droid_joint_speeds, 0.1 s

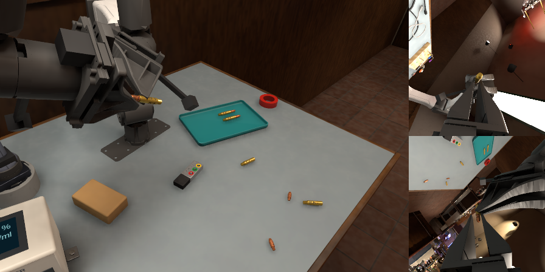R joints 51 2 88 23 67 20, 289 111 303, 22 90 -36, -80 38 47, 18. L joints 25 -63 154 -9 63 -55, 286 142 294, 60 -79 14, 34 40 85, 9. Camera 584 -111 527, -46 64 -62, 79 62 5

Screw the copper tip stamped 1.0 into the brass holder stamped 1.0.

[0.11, -0.04, 0.00, 0.01, -0.18, -2.11, 0.75, 0.00, 0.00, 0.00, 0.00, 0.00, 0.00, 0.94]
